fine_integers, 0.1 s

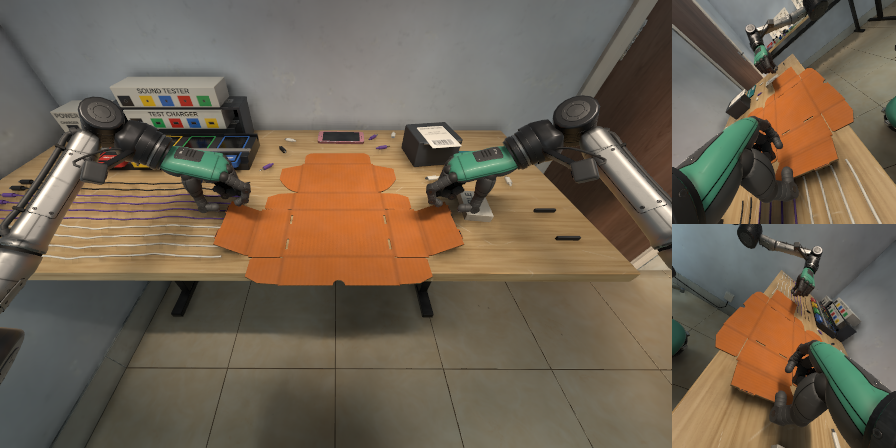R 576 -217 857, 1 18 -98, 13 98 18, 17, tips 17 24 106, 17 69 108, 6 44 75, -10 40 66, -22 39 60. L 577 209 857, 3 -19 -98, -12 97 -19, 17, tips 17 -24 107, 17 -69 108, 6 -43 74, -10 -40 66, -22 -39 59. Base. Head 0 31. Camera 192 0 1198, 71 0 -71, 0 -100 0
57556,-21655,85700,-2004,-31202,-2811,1748,1687,2397,10638,1718,6940,10793,612,4351,7465,-1016,3996,6618,-2155,3911,5994,57692,20867,85741,-1905,31069,-2988,1727,1691,-2412,10657,1693,-6934,10784,618,-4345,7412,-984,-4040,6569,-2164,-3947,5933,0,0,0,16,5413

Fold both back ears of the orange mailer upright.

62835,-19130,85503,-2770,-31210,-1838,1679,1632,2180,10597,1728,6664,10691,612,4351,7365,-1039,4006,6616,-2144,3911,5944,62860,18202,85618,-2607,31147,-2143,1587,1631,-2318,10600,1689,-6756,10721,630,-4348,7444,-989,-4036,6496,-2122,-3946,5851,-6,7,1,18,5419
